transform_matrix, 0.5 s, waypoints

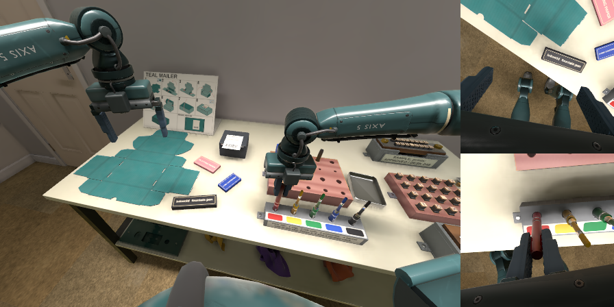R 383 -212 126, 0 1 -100, -24 -97 0, 14. L 506 139 281, 0 0 -100, 0 -100 0, 110. Base. Camera 113 -16 513, 76 -14 -64, -19 -98 0
right matrix: 0.970 -0.245 -0.003 0.383 -0.245 -0.970 0.005 -0.212 -0.004 -0.004 -1.000 0.126; gripper: 0.014
left matrix: 1.000 0.001 0.001 0.506 0.001 -1.000 0.000 0.139 0.001 0.000 -1.000 0.281; gripper: 0.110
base: 0.000 0.000 0.000

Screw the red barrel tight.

right matrix: 0.196 -0.981 0.007 0.384 -0.981 -0.196 0.002 -0.214 -0.001 -0.007 -1.000 0.126; gripper: 0.000
